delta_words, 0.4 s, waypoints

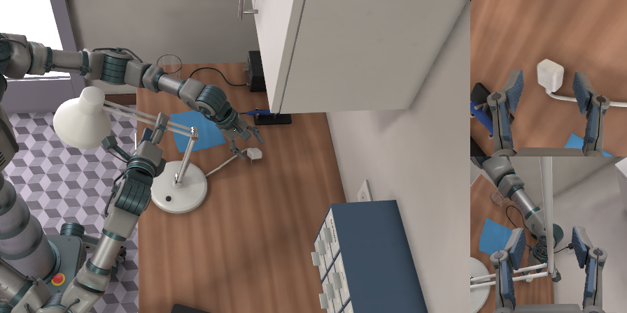R -113 1130 800, 15 16 98, 53 -84 6, 58. L 145 1400 929, 57 81 -15, -71 39 -58, 62. Base. Camera 1463, 6 84 54, 100 -7 0

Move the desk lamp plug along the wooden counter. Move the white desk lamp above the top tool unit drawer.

R right 4 down 3 away 24 tipaway 0 L right 12 down 28 near 3 tipaway 0 B500500500
